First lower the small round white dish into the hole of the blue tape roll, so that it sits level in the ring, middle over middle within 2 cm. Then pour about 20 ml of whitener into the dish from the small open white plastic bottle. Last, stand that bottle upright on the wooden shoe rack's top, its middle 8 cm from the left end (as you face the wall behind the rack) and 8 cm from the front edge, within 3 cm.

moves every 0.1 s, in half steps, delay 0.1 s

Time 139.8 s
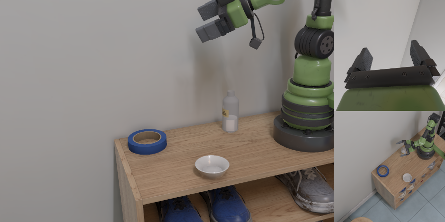C523 R518542480412540526488534407094

hold
R501512496495502495500
R500532490486502488500
R504564479469508475500
R511600468453514462500
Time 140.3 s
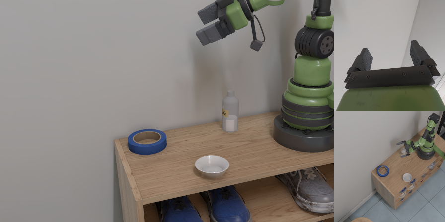C523 R518545479414544525488530405094

R519620458439524454500
R528624452430532449500
R534614451427542452500
R536604449427548454500
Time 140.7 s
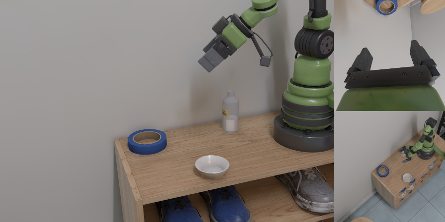C523 R521566472434573514477499403094

R534598441431548455500
R532600429433540453500
R535600419433534451500
R540596416434528449500
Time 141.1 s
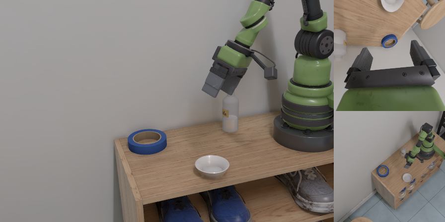C523 R527584461459591494447471420094

R537582422437536450500
R529566434443550453500
R513550449448566458500
R499538458453574464500
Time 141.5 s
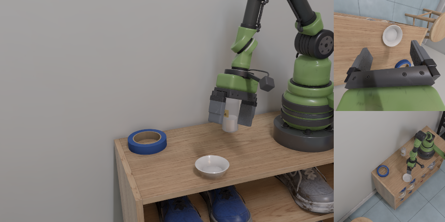C523 R533597449480593469424465445094

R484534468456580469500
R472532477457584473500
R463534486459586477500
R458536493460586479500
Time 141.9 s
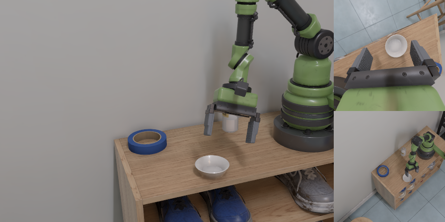C523 R530604442478585452403476504094

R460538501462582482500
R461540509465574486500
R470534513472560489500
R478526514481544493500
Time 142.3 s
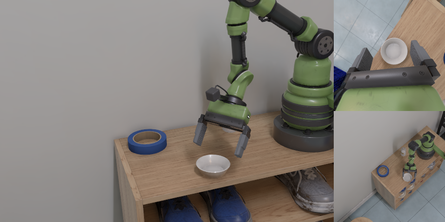C523 R523611442462576448416494553094

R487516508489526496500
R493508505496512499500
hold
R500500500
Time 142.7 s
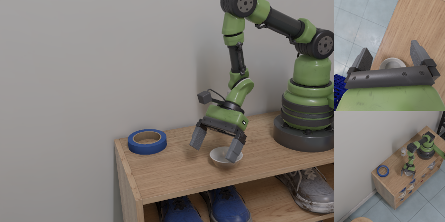C523 R521614443455574450425500566094

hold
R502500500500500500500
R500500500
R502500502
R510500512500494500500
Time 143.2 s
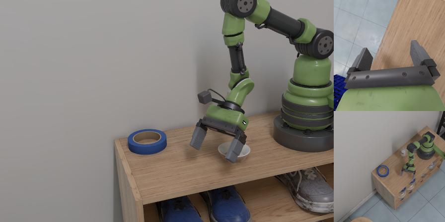C523 R521614443455574450425500566094

R525500526500486500500
R543502547502474500500
R558502563502466498500
R562500566502464498500
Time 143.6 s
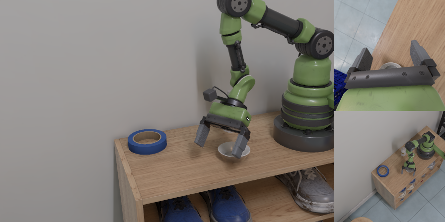C523 R526614449461574446419500558094

R557500559502468500500
R542500543502476500500
R528500530502484500500
hold
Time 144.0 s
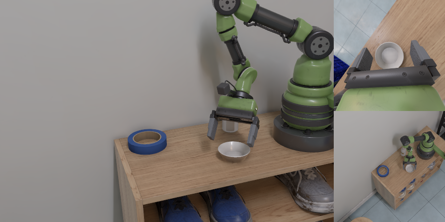C523 R535614459471575440410500543094

hold
hold
R500502500
R504512497
R505524493
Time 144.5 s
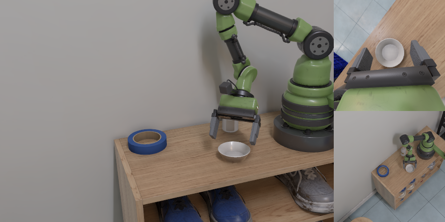C523 R536614460473575440409500541094

R505532491
R500532490
hold
R499510496
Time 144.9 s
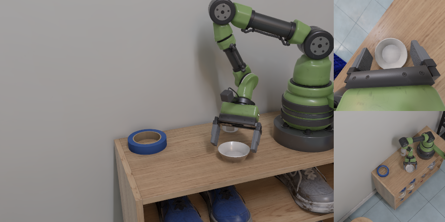C523 R537619458473575440409500541094

hold
hold
hold
R500500500500500500483
hold
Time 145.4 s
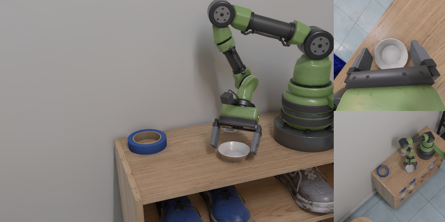C523 R537620458473575440409500541094

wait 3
R500500500500500500495
hold
hold
R496484501500502500500
R490468502500508500500
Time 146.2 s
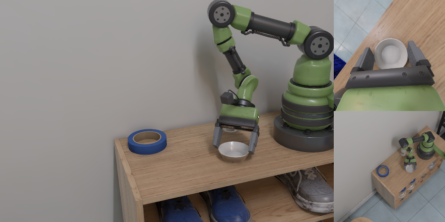C523 R537620458473575440409500541082

R468458505500526500500
R445458510498546500500
R427462513498562500500
R420468516498568500500
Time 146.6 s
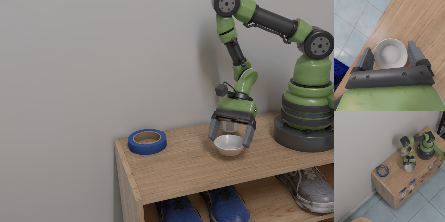C523 R532614459465575444415500553082

R418472516500572500500
R416474519500572500500
R418476518500572502500
R421478522500572502500
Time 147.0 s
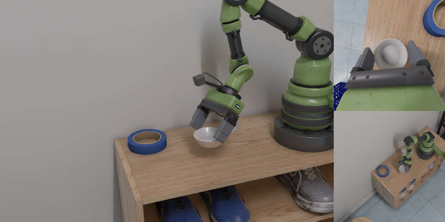C523 R519609461447575460440500580082

R423482526500572502500
R426486531500572500500
R433492534500568500500
R441498537500562500500
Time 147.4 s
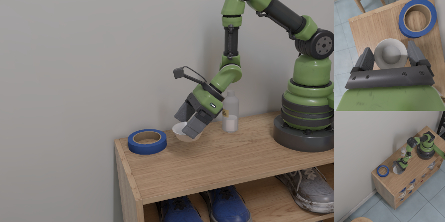C523 R503606466434575491486500599082

R451504535500556500500
R458506536500550500500
R461506535500546500500
R463506533500544500500
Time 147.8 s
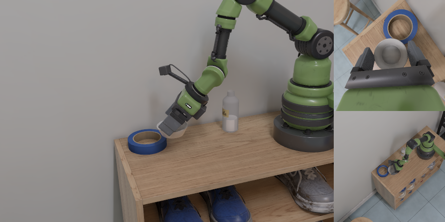C523 R494606472435575515522500598082

R467506530500542500500
R469506530500540500500
R469506530500540500500
R469506530500540500500
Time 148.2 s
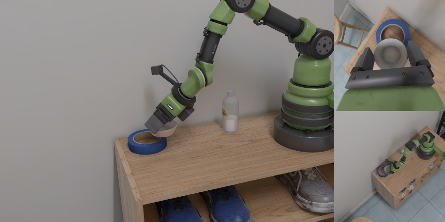C523 R488607477440575529544500590082

R468506528500542500500
R468506528500542500500
R470508528500540500500
R474510525500536500500
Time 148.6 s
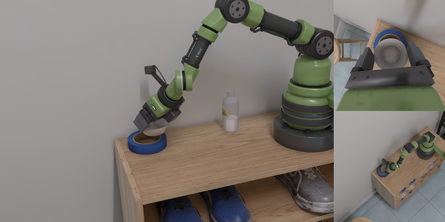C523 R481608483451575545567500574082

R483514517500526500500
R490516510500516500500
R495512505500508500500
hold
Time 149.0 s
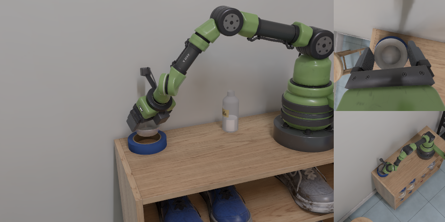C523 R478610486459575553579500561082

hold
hold
R500514498
R498530498
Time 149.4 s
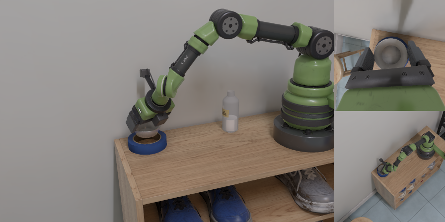C523 R477611486460575553580500560082

R498540498
R498536500
R500522500
R500510500498500500511
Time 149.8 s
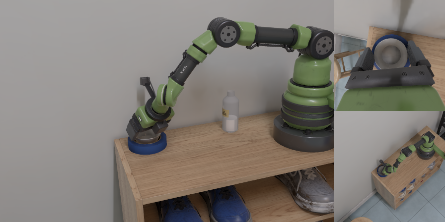C523 R477617486460575553580500560082

hold
hold
hold
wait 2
R503486495
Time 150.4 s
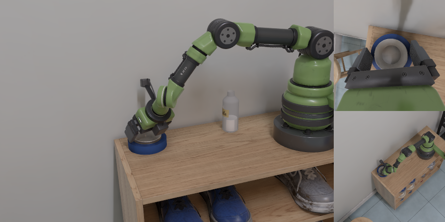C523 R477618486460575553580500560093

R512472490
R534464484502504500500
R562466481502510500497
R589474476502516502500
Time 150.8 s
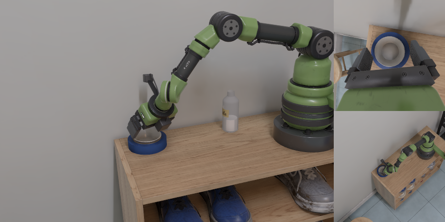C523 R480613484461575554581500559093

R611480475502522502500
R629488473504526501497
R640492476504528501495
R645494483504528501500
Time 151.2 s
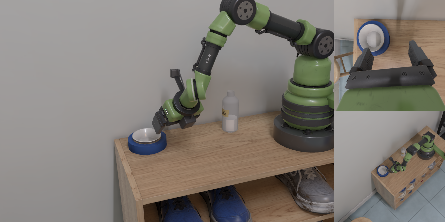C523 R500610480467574559588500548085

R645494495504530499497
R643492516504530499500
R637494539504530499500
R620494558504526501500
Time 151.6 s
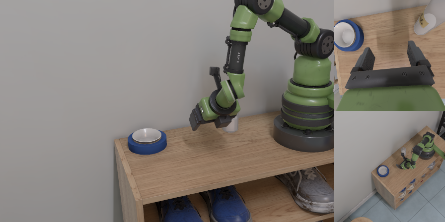C523 R525609480477572566595500533082

R597496566504522499500
R569496557502516500500
R546498543500512500497
R526500524500506500497
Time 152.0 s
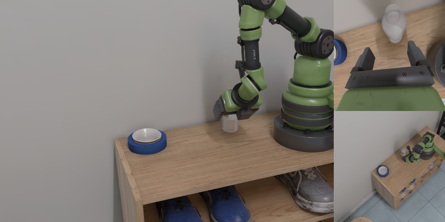C523 R541608490485571569598500521081

R512500510
hold
hold
hold
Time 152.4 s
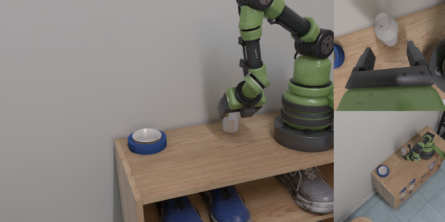C523 R544608492486571569598500519079

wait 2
R498502514
R497506531500500500490
R494508550
R492510558500500500485
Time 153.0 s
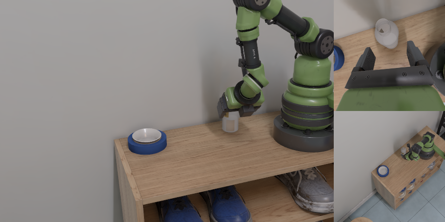C523 R543608496486571569598500519070

R491508554
R493506542
R496502523
hold
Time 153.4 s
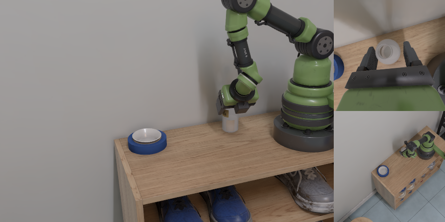C523 R542610504487571569598500519064

hold
R500500500
R500500500500500500481
hold
hold
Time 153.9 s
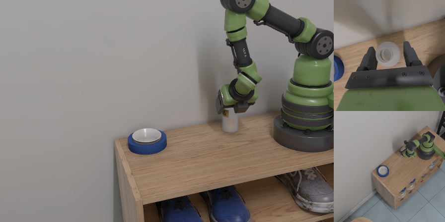C523 R542610505486571569598500519056

hold
hold
hold
R500484500
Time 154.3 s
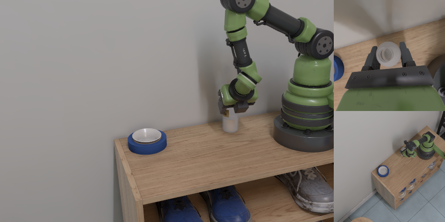C523 R542610505487571569598500519048

R494466499500500502500
R464446494499500516500
R429440486496500535500
R390452476487500555500
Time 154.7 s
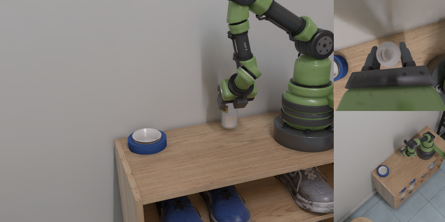C523 R540605505485571569598503519048

R367472470481500564500
R356488466471498568500
R354494465465498567500
R357494462456496562500
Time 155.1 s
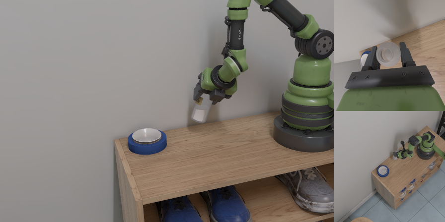C523 R519599500460568562591538516048

R359496462449494558500
R364502455442494553500
R369512448437494547500
R377526434434492538500
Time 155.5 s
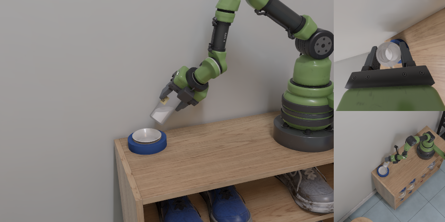C523 R497598494438565544574568505048

R385536425432490532500
R401544422435490523500
R419544429442492516500
R444542449459494507500
